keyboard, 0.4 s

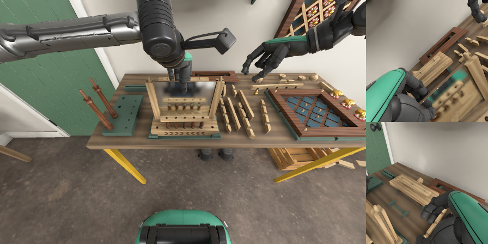R 221 210 370, -53 82 -19, -35 0 94, 28, tips 14 25 124, 24 68 125, 6 68 125, -10 40 66, -22 39 59. L 7 236 333, 5 100 8, -18 8 -98, 4, tips 15 -36 124, 20 -56 125, 4 -53 125, -13 -51 122, -27 -51 109. Base. Head 0 38. Camera 421, 0 78 62, 100 0 0

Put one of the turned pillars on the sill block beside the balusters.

L> z20 thumb 1 8 1 index 1 -10 1 middle 0 -12 1 ring 0 -15 0 little -1 -12 0
